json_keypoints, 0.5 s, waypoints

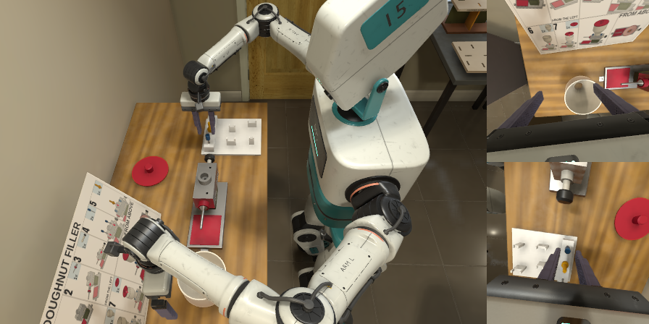R 467 -291 930, 0 0 -100, 100 -8 0, 38. L 510 299 1037, 0 0 -100, 0 -100 0, 128. Base. Camera 318 564 1864, 2 -60 -80, -100 3 -4
{"right": {"points": [467.0, -291.7, 1050.0, 438.3, -289.0, 929.9, 496.5, -293.5, 930.1]}, "left": {"points": [510.1, 298.6, 1157.2, 510.3, 224.5, 1037.2, 510.3, 372.5, 1037.2]}, "base": [0.0, 0.0, 0.000]}

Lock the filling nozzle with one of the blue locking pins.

{"right": {"points": [467.2, -290.9, 1038.7, 438.9, -289.1, 918.6, 496.3, -293.3, 918.8]}, "left": {"points": [510.1, 298.6, 1157.2, 510.3, 224.6, 1037.2, 510.4, 372.6, 1037.3]}, "base": [-0.6, 0.0, 0.000]}
